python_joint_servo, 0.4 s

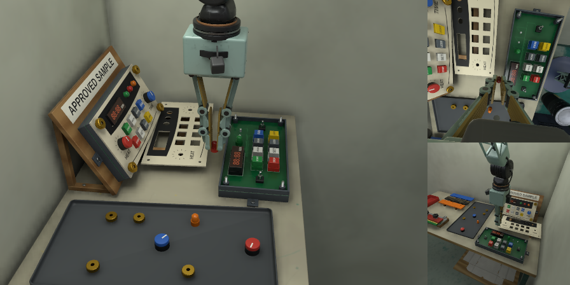R joints 8 40 103 2 37 81, 795 -100 97, 1 2 -100, -100 0 -1, 12. Torso joints 145. Base. Camera 706 673 604, 10 -83 -56, -99 -12 0
arm.servo_j([0.137, 0.694, 1.803, 0.027, 0.638, 1.413])
arm.gripper.move(0.012)
torso.move(0.145)
base.move(0.000, 0.000, 0.000)

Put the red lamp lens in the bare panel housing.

arm.servo_j([0.267, 0.681, 1.844, 0.001, 0.617, 1.304])
arm.gripper.move(0.000)
